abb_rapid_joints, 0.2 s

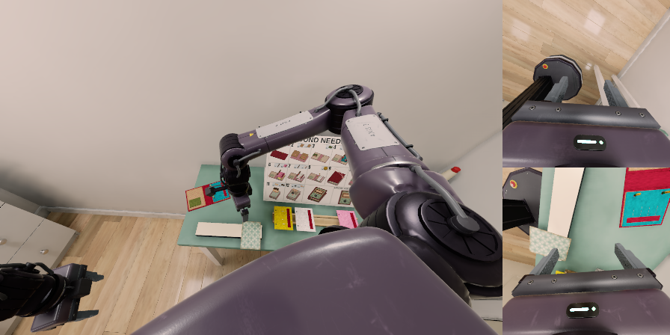R joints 87 39 -107 113 -73 -10 -99, 390 -132 894, 0 1 -100, 99 -13 0, 108. L joints 107 82 -126 127 -73 -9 34, 330 331 919, 0 0 -100, 99 -15 0, 70. Torso joints 781. Base. Head -29 52. Camera 121 -35 1486, 54 -30 -79, -48 -88 0
T_ROB_R: MoveAbsJ [86.9,38.9,-107.3,113.4,-72.6,-10.0,-99.4], vmax, fine, tool0;
T_ROB_R: g_MoveTo 108.3;
T_ROB_L: MoveAbsJ [106.8,81.9,-125.7,126.8,-73.0,-9.4,33.9], vmax, fine, tool0;
T_ROB_L: g_MoveTo 69.7;
Set_torso [781.2];
Set_base [0.0,0.0,0.0];
Set_head [-28.5,51.6];

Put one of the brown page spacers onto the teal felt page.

T_ROB_R: MoveAbsJ [87.9,42.5,-108.8,120.4,-73.0,-11.4,-96.6], vmax, fine, tool0;
T_ROB_L: MoveAbsJ [107.0,81.9,-125.6,126.8,-73.2,-9.3,34.0], vmax, fine, tool0;
Set_torso [779.8];
Set_head [-28.4,51.6];
